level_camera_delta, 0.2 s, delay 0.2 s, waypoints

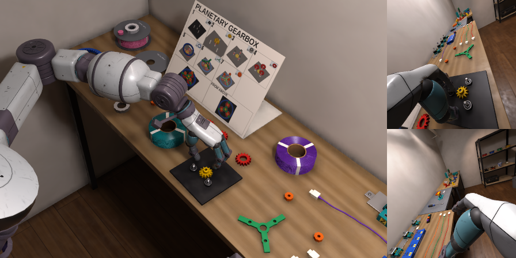R 216 867 323, 66 62 43, 54 2 -84, 119, tips 21 -14 152, 30 130 154, 6 130 155. L 46 1104 927, 5 100 -1, -93 5 37, 44, tips 22 -25 153, 33 -89 154, 9 -90 154. Base. Camera 1143, 0 72 69, 100 0 0

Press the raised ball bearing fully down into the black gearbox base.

R503502502500500500500 L500495500501500505506t500500500i501493501m500494503 B500500500
